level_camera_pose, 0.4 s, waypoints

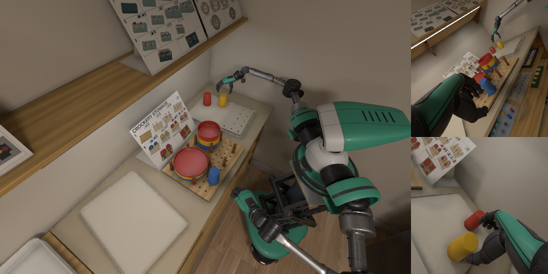R 172 875 1222, -15 99 0, -99 -15 5, 77, tips 15 1 125, 21 93 126, 4 93 126, -12 94 122, -27 94 107. L 187 810 348, -14 93 35, 34 37 -86, 31, tips 15 -24 125, 21 -70 125, 3 -70 125, -13 -71 122, -28 -72 110. Base. Camera 1895, 3 75 66, 100 -4 0
R543719555485599500401485505077t500500500i500500500m500500500r500500500l500500500 L547703337486593535534537414031t500500500i500500500m500500500r500500500l500500500 B500500500

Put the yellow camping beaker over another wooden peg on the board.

R543722556485599501401485505077l500501500 L547702337486593535534537414031
